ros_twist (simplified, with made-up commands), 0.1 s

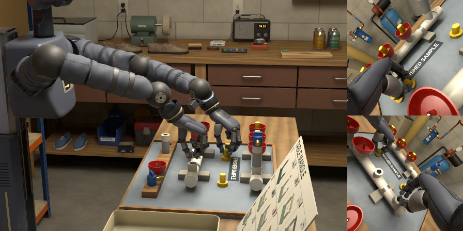R 593 -370 977, 0 0 -100, 94 34 0, 6, tips 15 36 124, 24 57 125, 6 57 125, -10 40 66, -22 39 60. L 695 -154 910, 0 0 -100, -94 34 0, 11, tips 15 -32 125, 24 -57 126, 6 -59 125, -10 -40 66, -21 -39 60. Camera 684 -1976 1600, -9 95 -30, 100 9 -1

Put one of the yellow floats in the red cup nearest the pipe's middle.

right_twist: {linear: {x: 0.000, y: 0.000, z: 0.000}, angular: {x: 0.00, y: 0.00, z: 0.00}}
right_gripper: {position: 0.006}
right_thumb: {thumb_x: 0.000, thumb_y: 0.000, thumb_z: 0.000}
right_index: {index_x: 0.000, index_y: 0.000, index_z: 0.000}
right_middle: {middle_x: 0.000, middle_y: 0.000, middle_z: 0.000}
right_ring: {ring_x: 0.000, ring_y: 0.000, ring_z: 0.000}
right_little: {little_x: 0.000, little_y: 0.000, little_z: 0.000}
left_twist: {linear: {x: -0.006, y: 0.006, z: 0.098}, angular: {x: 0.00, y: 0.00, z: 0.00}}
left_gripper: {position: 0.000}
left_thumb: {thumb_x: -0.002, thumb_y: -0.049, thumb_z: -0.021}
left_index: {index_x: 0.001, index_y: 0.011, index_z: -0.011}
left_middle: {middle_x: 0.000, middle_y: 0.019, middle_z: -0.011}
left_ring: {ring_x: 0.000, ring_y: 0.000, ring_z: -0.020}
left_little: {little_x: 0.000, little_y: 0.000, little_z: -0.020}
